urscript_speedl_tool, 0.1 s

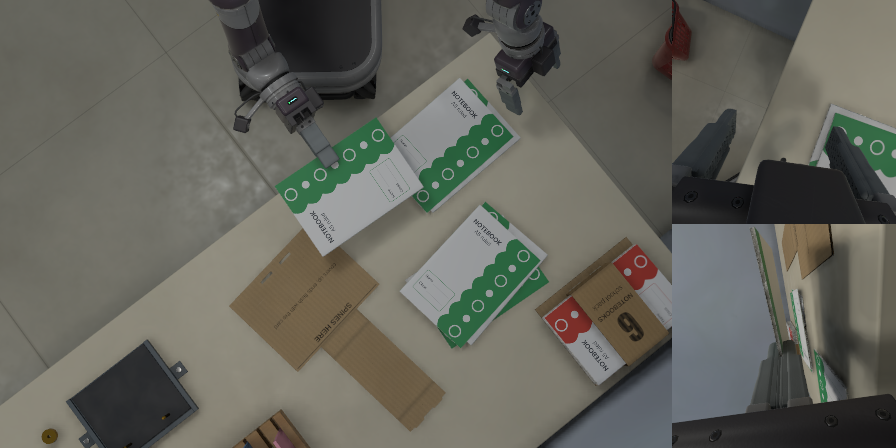R -10 1286 251, 57 12 -81, -8 99 9, 2. L 337 1291 382, 34 90 -27, -63 1 -77, 94. Base. Camera 1362, 0 99 11, 100 0 0

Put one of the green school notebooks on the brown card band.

speedl(in_tool([0.225, -0.022, 0.126, -0.34, -0.27, -0.06]), a=5) # right
rq_move(255) # right
speedl(in_tool([0.000, 0.000, 0.000, 0.00, 0.00, 0.00]), a=5) # left
rq_move(0) # left
set_base([0.000, 0.000, 0.00])
